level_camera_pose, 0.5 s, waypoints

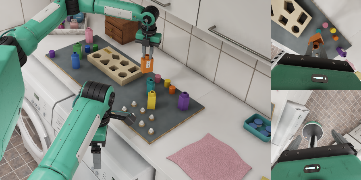R -81 796 697, 0 100 0, -3 0 -100, 110. L 86 908 1378, 0 100 0, 95 0 -31, 21. Base. Camera 1101, 2 63 78, 100 -3 0
R480699424500600500497500400110 L521727595500600500595500469021 B500500500

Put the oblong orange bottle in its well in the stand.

L508736616500600500600500497000
